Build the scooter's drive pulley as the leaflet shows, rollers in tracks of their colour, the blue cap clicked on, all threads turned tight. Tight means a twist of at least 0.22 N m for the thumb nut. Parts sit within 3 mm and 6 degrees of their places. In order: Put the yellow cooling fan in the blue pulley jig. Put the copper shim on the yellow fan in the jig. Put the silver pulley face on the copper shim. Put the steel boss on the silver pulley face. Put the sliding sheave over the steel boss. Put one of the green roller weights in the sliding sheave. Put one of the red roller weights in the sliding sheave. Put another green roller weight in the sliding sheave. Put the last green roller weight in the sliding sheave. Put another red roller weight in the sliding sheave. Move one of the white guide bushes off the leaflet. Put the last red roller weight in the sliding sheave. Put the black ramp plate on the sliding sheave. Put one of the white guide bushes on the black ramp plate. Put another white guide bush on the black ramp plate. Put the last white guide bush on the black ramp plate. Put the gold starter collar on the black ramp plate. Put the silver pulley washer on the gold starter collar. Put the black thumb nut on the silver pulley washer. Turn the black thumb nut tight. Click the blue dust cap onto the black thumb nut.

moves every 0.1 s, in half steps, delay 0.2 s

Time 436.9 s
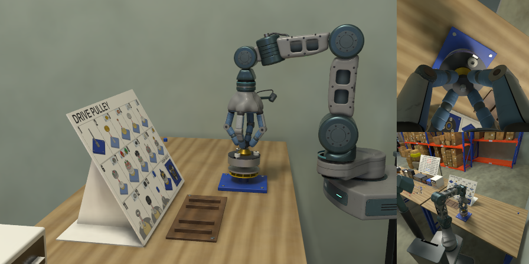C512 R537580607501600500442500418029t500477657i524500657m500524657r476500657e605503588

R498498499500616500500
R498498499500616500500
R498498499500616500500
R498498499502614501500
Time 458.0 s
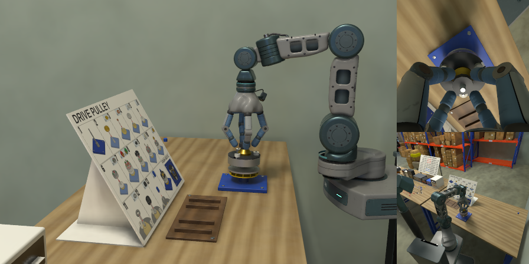C512 R537581607500600500506500400042t500470657i530500657m500530658r470500657e605502588

hold
R500502500
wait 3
Rt500505500i495500500m500494500r505500500
R499500502500502500500
R500500500500504500500t500505500i495500500m500494500r505500500
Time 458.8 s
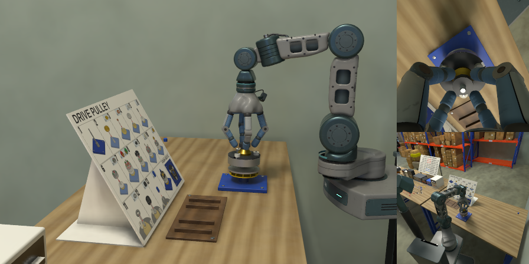C512 R537581607500600500506500400041t500470657i530500657m500530658r470500657e604502588

R500500500500514500500t500505500i495500500m500494500r505500500
R500500500500550500500t500505500i498500500m500499499r505500500
R500500500500590500500t500501500m500497499r501500500
R500500500500610500500t500503498i494500497m500492496r505500497
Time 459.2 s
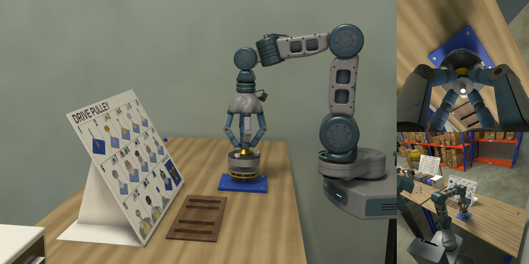C512 R536581607500600500497500400030t500475658i525500658m500525658r475500658e604502588

R500500500501614498500t500506496i489500495m500487495r510500495
R500500500501616498500t500509496i487500494m500485494r513500494
R500500500502612501500r512500495
R500498500502592501500t500508497m500487494
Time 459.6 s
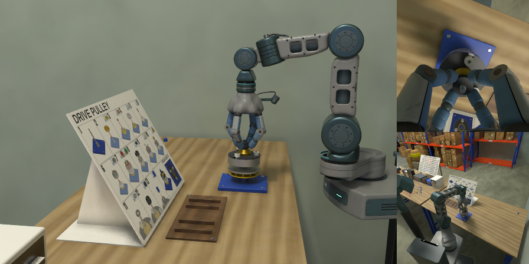C512 R536581607501600500427500431029t500476657i524500657m500524658r476500657e604502587

R500498500500572500500
R500500500500560500500
R500498500500556500500
R500498500500556500500
